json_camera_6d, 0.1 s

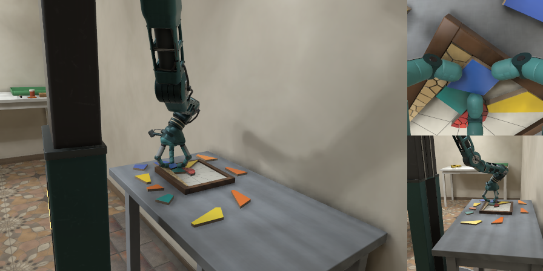R -120 120 1143, -5 97 24, 78 -12 62, 37, tips 0 -24 136, 24 14 136, -24 14 137. Base. Camera 1230, 4 -97 -25
{"arm": {"position": [-0.120, 0.120, 1.143], "rotation": [-0.629, -0.218, 0.746, 0.776, -0.120, 0.619], "gripper": 0.037, "thumb": [0.000, -0.024, 0.136], "index": [0.024, 0.014, 0.136], "middle": [-0.024, 0.014, 0.137]}, "base": [0.000, 0.000, 0.000]}

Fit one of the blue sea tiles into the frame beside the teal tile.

{"arm": {"position": [-0.120, 0.120, 1.143], "rotation": [-0.629, -0.218, 0.746, 0.776, -0.120, 0.619], "gripper": 0.022, "thumb": [0.000, -0.023, 0.136], "index": [0.022, 0.012, 0.135], "middle": [-0.022, 0.012, 0.135]}, "base": [0.000, 0.000, 0.000]}
